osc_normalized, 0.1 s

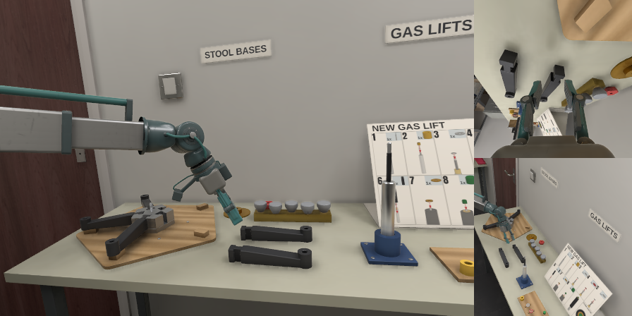R 163 -769 76, -8 -44 -90, 99 -17 0, 41. Base. Camera -498 -563 343, 93 -32 -17, -33 -94 -7

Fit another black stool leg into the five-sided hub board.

[-0.022, -0.094, -0.007, -0.053, 0.014, -0.096, 0.14, 0.000, 0.000, 0.000]
